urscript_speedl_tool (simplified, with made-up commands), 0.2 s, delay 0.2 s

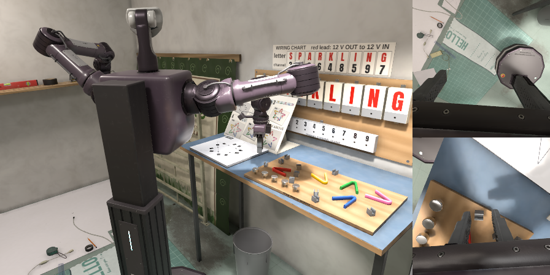R 216 476 1157, -1 100 0, 29 0 96, 33. L -530 300 1438, 0 100 0, 92 0 -40, 110. Base. Camera 571, -2 33 94, 100 5 0

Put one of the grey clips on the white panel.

right: speedl(in_tool([-0.019, -0.001, 0.046, 0.03, -0.01, 0.13]), a=5)
right: rq_move(178)
left: speedl(in_tool([0.000, 0.000, 0.000, 0.00, 0.00, 0.00]), a=5)
left: rq_move(0)
set_base([0.000, 0.000, 0.00])
